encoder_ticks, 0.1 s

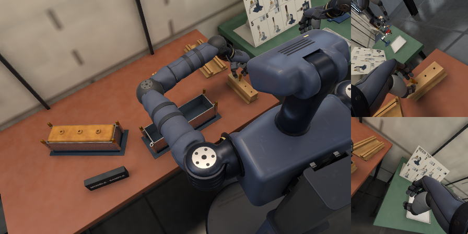R joints 93 91 -72 122 -98 76 -148, 445 -400 212, 0 0 -100, 100 0 0, 21, tips 15 29 124, 21 65 125, 4 65 125, -13 65 122, -27 67 109. L joints 86 13 -88 89 97 -55 -17, 472 -125 93, 0 0 -100, 0 100 0, 21, tips 15 -29 124, 23 -65 125, 6 -64 125, -10 -40 66, -21 -39 60. Torso joints 682. Base. Camera -178 318 946, 55 -10 -83, -37 -92 -13
3104,3086,1230,3432,935,2914,360,21,15,29,124,21,65,125,4,65,125,-13,65,122,-27,67,109,3032,2190,1047,3063,3146,1420,1860,21,15,-29,124,23,-65,125,6,-64,125,-10,-40,66,-21,-39,60,682,0,0,2048

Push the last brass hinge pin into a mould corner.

3104,3086,1230,3432,935,2914,360,21,15,29,124,21,65,125,4,65,125,-13,64,121,-27,67,109,3025,2190,1044,3062,3140,1425,1858,14,15,-33,124,23,-61,125,6,-59,125,-10,-40,66,-21,-39,60,682,0,0,2048
